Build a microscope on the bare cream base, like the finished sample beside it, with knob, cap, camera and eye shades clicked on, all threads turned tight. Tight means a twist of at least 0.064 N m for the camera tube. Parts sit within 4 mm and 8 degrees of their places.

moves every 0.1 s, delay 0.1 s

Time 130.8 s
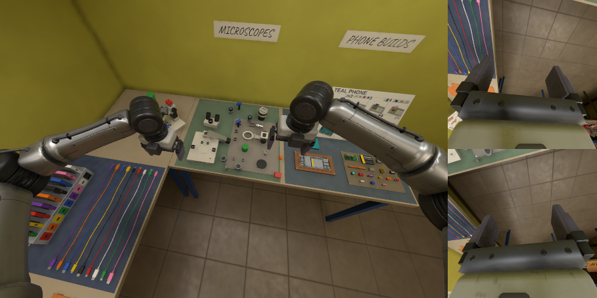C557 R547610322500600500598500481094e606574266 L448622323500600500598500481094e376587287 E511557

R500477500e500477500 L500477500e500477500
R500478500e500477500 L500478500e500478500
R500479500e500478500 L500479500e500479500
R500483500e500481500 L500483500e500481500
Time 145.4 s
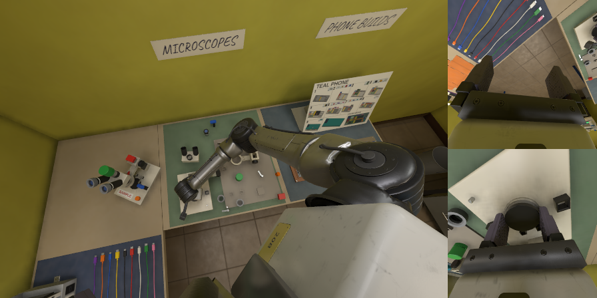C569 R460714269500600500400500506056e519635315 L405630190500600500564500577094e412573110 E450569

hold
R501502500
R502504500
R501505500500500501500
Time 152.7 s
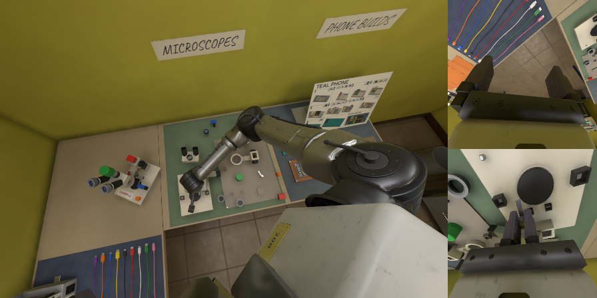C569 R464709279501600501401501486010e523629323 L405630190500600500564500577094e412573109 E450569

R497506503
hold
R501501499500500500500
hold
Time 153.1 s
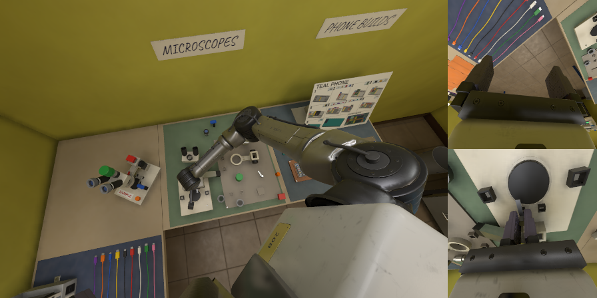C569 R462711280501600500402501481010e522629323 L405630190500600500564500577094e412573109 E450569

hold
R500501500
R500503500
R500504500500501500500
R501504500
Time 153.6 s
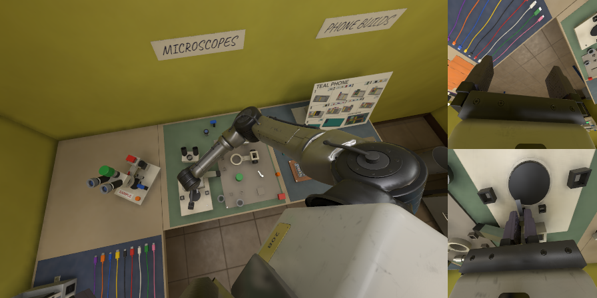C569 R462712280501600500402501481010e522629322 L405630190500600500564500577094e412573109 E450569

R500504500
R500504500
hold
hold
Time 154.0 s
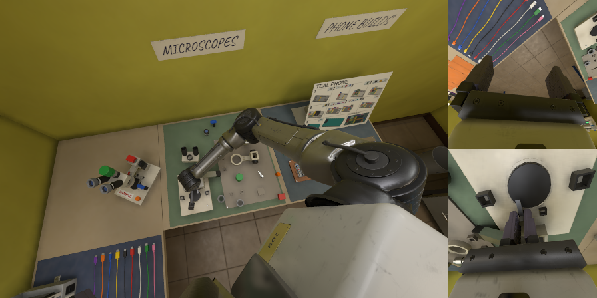C569 R462713280501600500402501482010e522630322 L405630190500600500564500577094e412573109 E450569

hold
R500502500
R500505500
hold
hold
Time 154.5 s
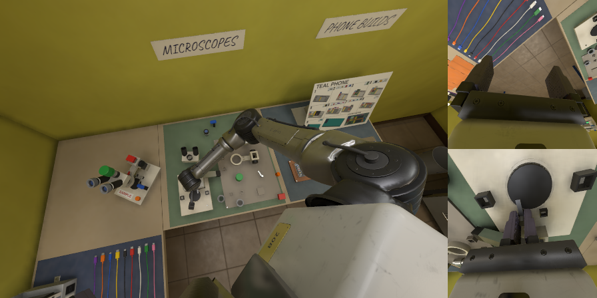C569 R462714280501600500402501482010e522631321 L405630190500600500564500577094e412573109 E450569

R500501500500500500512
hold
hold
hold
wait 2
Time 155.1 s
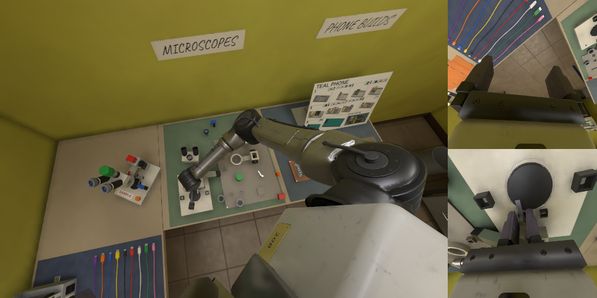C569 R462714280501600500402501482022e522631321 L405630190500600500564500577094e412573109 E450569

hold
hold
R501482500500499500500
R505465501500498500500
R525467506500496500500
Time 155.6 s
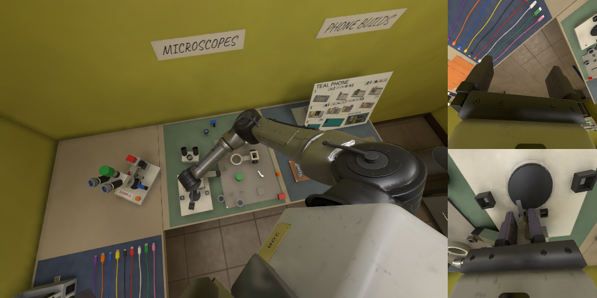C569 R463710280501600500402501481022e523628325 L405630190500600500564500577094e412573110 E450569

R549480509500495500500e535485529
R565492510500494500500
R567499511500493500500
R567503511500492500500
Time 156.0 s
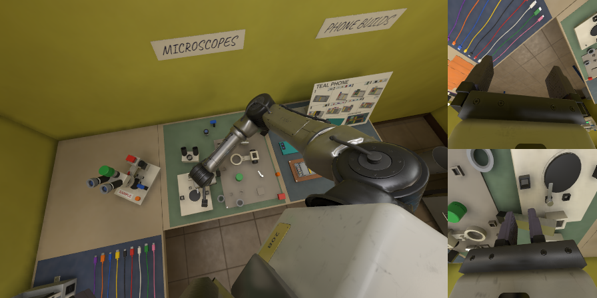C569 R483702284500600500404500473022e541622336 L405630190500600500564500577094e412573109 E450569

R567504511500492500500
R568504511500492499500
R567504511500492499500
R566504510499493500500
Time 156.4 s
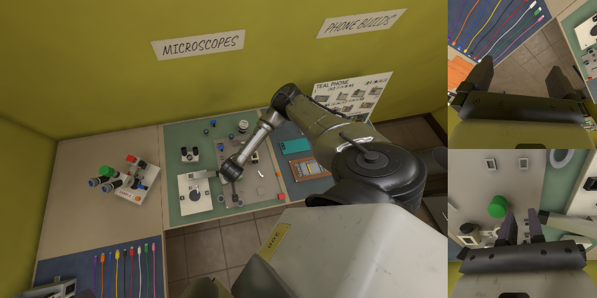C569 R512703288500600500407500462022e563617341 L405630190500600500564500577094e412573109 E450569

R565504510500493500500
R561504510500494500500
R553505508500495500500
R540508506500497500500
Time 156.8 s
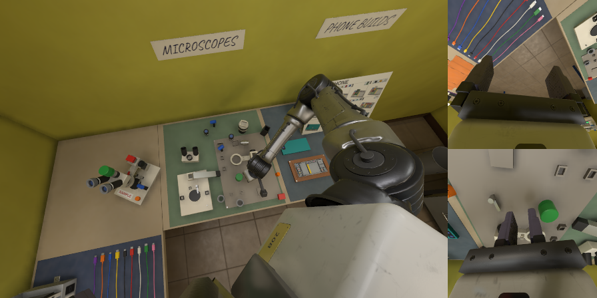C569 R538705293500600500411500454022e584609341 L405630190500600500564500577094e412573109 E450569

R527510504500498500500
R513507503
hold
hold
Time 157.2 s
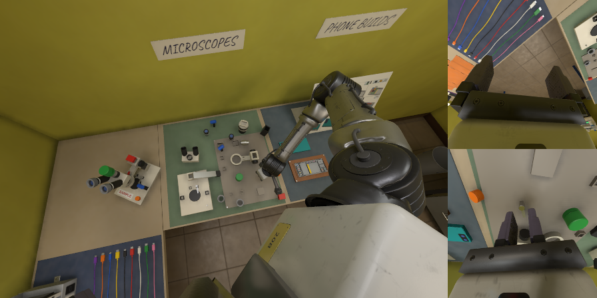C569 R548708294500600500413500451022e588607341 L405630190500600500564500577094e412573109 E450569

hold
hold
R500505500500500500505
R500511499
R499513499
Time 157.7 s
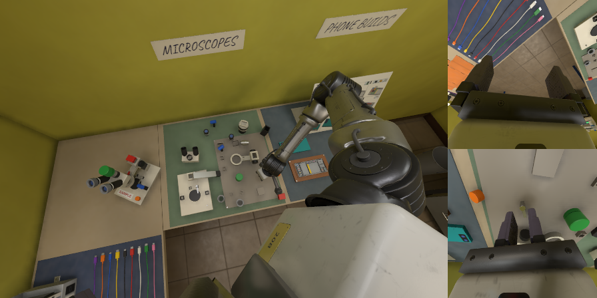C569 R548709294500600500413500451022e587609340 L405630190500600500564500577094e412573109 E450569

R499513499
R500516500
R500519500
R500513500
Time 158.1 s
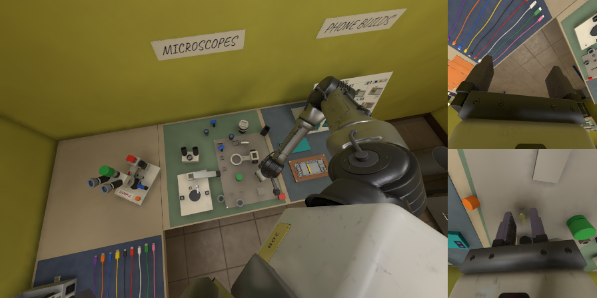C569 R548716294500600500413500451027e585613339 L405630190500600500564500577094e412573109 E450569

hold
R501500500500501499500
hold
R499500500500500500500
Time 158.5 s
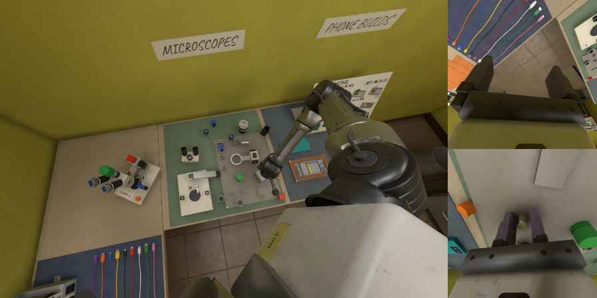C569 R548718294501600500412500452027e584614338 L405630190500600500564500577094e412573109 E450569

hold
hold
R500500500500500500473
hold
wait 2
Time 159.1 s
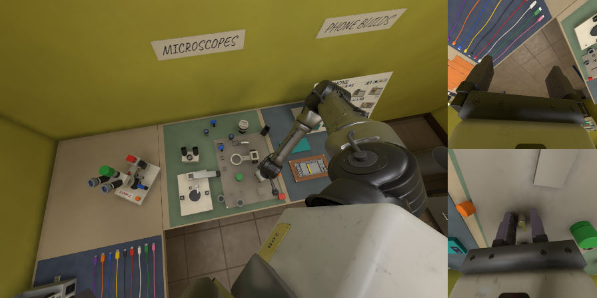C569 R548718294500600500412500452027e584614338 L405630190500600500564500577094e412573109 E450569

hold
hold
hold
hold
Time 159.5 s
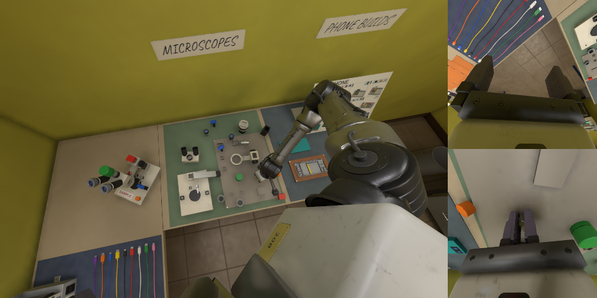C569 R548718294500600500412500452010e584614338 L405630190500600500564500577094e412573109 E450569

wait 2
R500482501500505500500e505489505
R498466500500511500500
R484464498500523500500
R468472494500534500500
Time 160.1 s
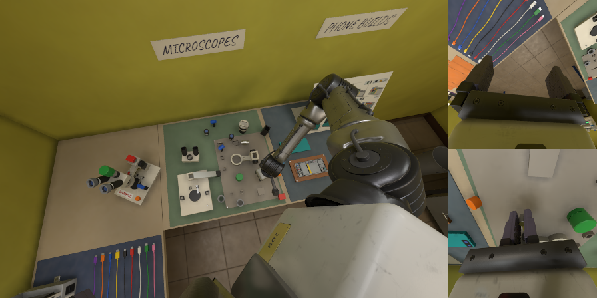C569 R546707294500600500405500468010e587609340 L405630190500600500564500577094e412573109 E450569

R457482492500540500500
R456491493500540500500
R458497493500540500500
R460499493500540500500e477521493
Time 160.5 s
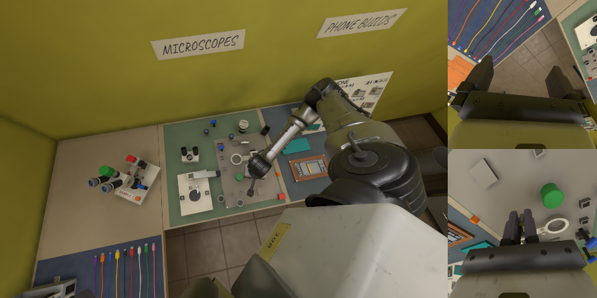C569 R528702291501600500403501526010e580616339 L405630190500600500564500577094e412573109 E450569

R461500493500541500500
R462499494500541501500
R464499494500540501500
R464499494500540500500
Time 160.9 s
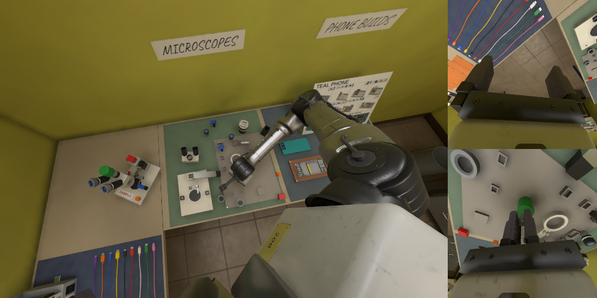C569 R512702288500600500435500576010e572625334 L405630190500600500564500577094e412573109 E450569

R464499494500540500500
R464499495500540500500
R465500494500540500500e479520483
R464500494501540500500e477519482
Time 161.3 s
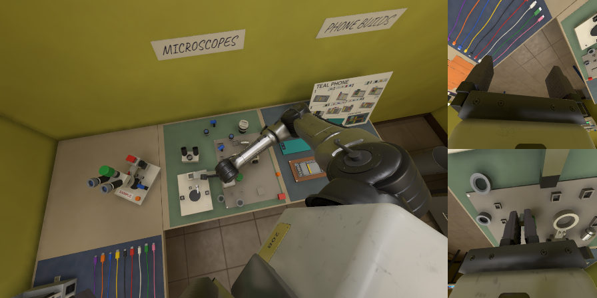C569 R496702286500600499489501599010e563634327 L405630190500600500564500577094e412573109 E450569

R463499494501541500500
R462499494500541501500
R462499494500540501500
R461499494500540500500
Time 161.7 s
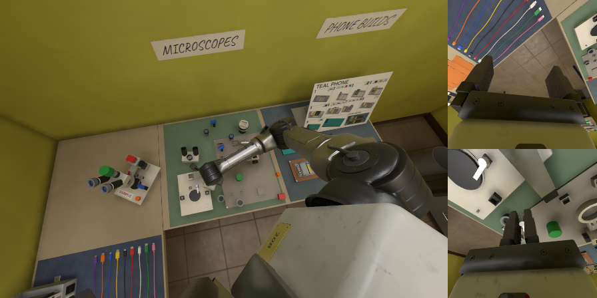C569 R480702283500600500547500588010e554643317 L405630190500600500564500577094e412573109 E450569

R458500493500540500500
R456501493500540500500e467514471
R456505492501538500500e464511470
R457510493501535501500
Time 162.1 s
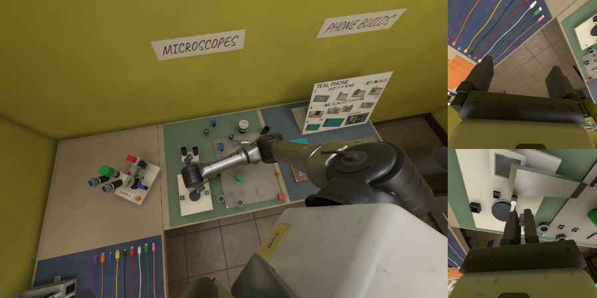C569 R462703280500600500588500548010e539649304 L405630190500600500564500577094e412573109 E450569

R470518495500527501500
R485522497500518500500
R496517500501509500500
R499508501
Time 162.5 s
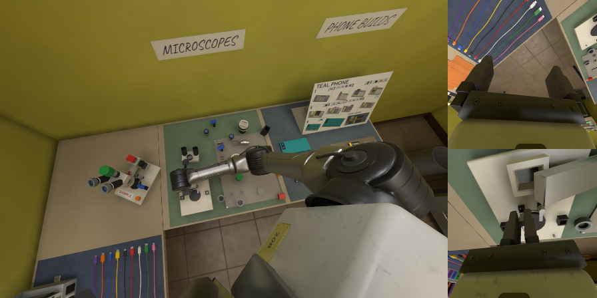C569 R453710279500600500598500520010e532651295 L405630190500600500564500577094e412573109 E450569

R500503501
R500501500
hold
hold
R500501500
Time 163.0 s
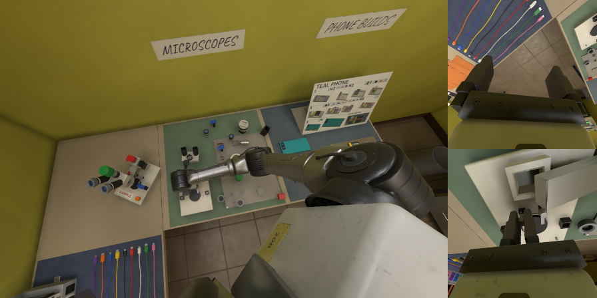C569 R453711279500600500598500520010e532651295 L405630190500600500564500577094e412573109 E450569

R501503500499499501500
R501504499
R500504500500499500500
R499504500
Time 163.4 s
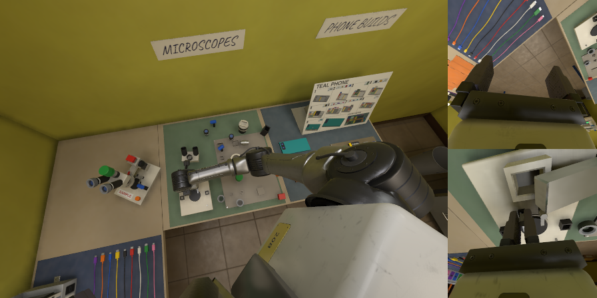C569 R453712279499600500598501521010e532652295 L405630190500600500564500577094e412573109 E450569

R499503500
R500502500
hold
hold
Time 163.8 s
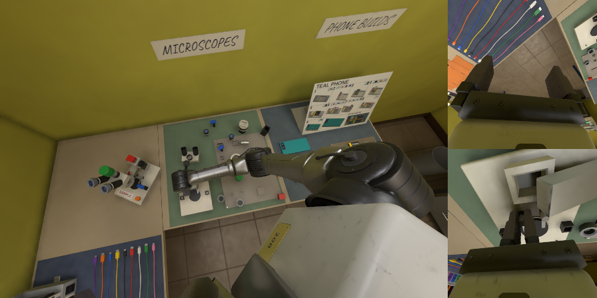C569 R453713279500600500598501521010e532652295 L405630190500600500564500577094e412573109 E450569

hold
R500503500
R500505500
hold
hold
R500501500500500500512
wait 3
